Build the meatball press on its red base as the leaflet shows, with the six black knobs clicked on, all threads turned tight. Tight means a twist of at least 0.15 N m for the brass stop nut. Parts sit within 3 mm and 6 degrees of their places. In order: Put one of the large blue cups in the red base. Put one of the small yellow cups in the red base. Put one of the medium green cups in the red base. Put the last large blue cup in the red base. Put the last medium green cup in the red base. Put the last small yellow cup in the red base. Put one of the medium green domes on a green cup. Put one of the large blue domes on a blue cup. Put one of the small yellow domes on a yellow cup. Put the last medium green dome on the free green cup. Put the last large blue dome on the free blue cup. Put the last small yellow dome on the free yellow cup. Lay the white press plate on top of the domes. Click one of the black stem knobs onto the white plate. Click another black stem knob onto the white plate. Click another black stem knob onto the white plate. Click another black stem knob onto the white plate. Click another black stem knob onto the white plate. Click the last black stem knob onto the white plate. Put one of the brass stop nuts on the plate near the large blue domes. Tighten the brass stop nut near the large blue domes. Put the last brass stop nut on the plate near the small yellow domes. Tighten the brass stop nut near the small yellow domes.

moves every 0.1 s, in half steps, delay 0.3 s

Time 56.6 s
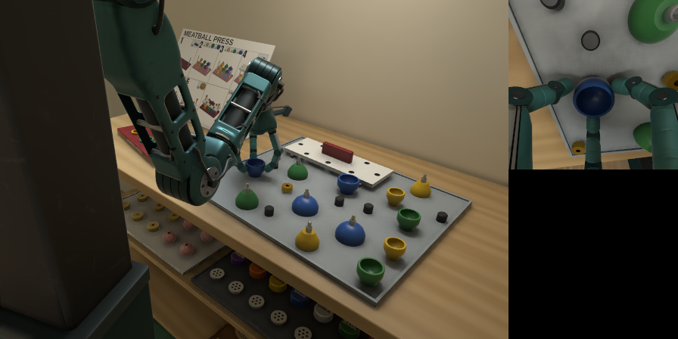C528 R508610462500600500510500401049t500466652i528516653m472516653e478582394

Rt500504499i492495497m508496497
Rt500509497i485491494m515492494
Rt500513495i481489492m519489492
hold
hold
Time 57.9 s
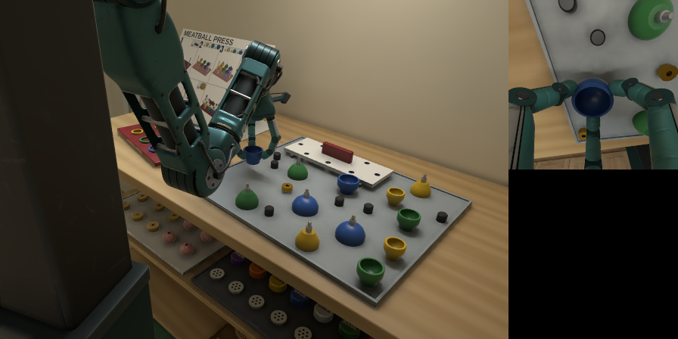C528 R505600465500600500512500401043t500469652i525515652m475515652e481579402

R434474577499490502500
R432478576499488502500
R431482575499486502500
R429486574499486502500
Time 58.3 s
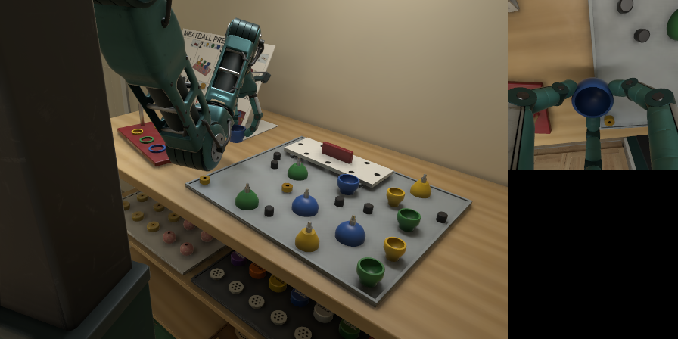C528 R492592481499600498519498402043t500469652i525515652m475515652e478572416

R424492570500486500500
R423500563502484501500
R424512546503482500500
R428524525504480498500
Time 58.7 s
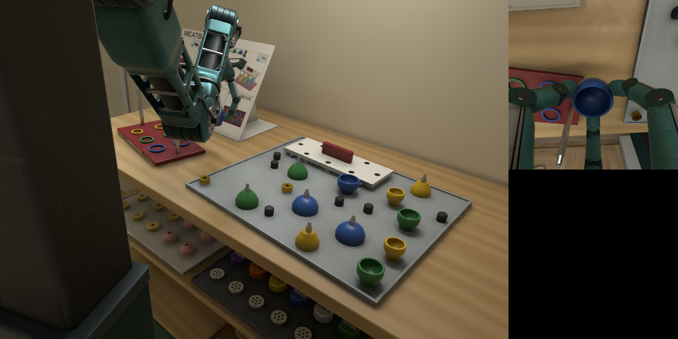C528 R477589497499600496529496404043t500469652i525515652m475515652e472564428

R439540500506480500500
R454550479507480501500
R474548478506486502500
R487540484504492501500
